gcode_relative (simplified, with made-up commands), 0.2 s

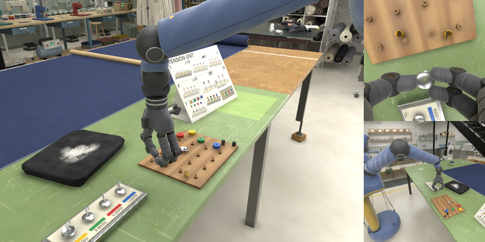R 685 -670 934, -1 -1 -100, -87 50 0, 16, tips 0 -21 158, 15 17 160, -15 17 160. Base. Camera 358 16 1422, 31 -85 -43, -94 -35 0

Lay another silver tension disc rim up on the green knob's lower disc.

G91 G1 X17.3 Y41.5 Z-0.2 A0.2 B-0.1 C3.1 S0.9
